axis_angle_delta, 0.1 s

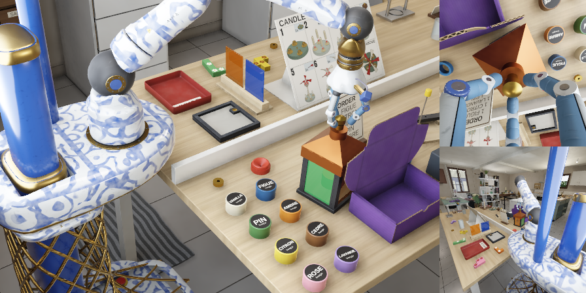R 492 -358 245, 0 -1 -100, -65 76 0, 35, tips 0 -25 146, 21 13 146, -22 13 146. Base. Camera -476 -1129 1043, 49 64 -60, 80 -60 2

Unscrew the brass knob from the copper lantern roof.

position: 0.0 0.0 0.0; rotation: 0.08 0.28 0.96 0.3; gripper: 2.9; thumb: 0.0 0.4 0.0; index: -0.3 -0.2 0.0; middle: 0.4 -0.2 0.0
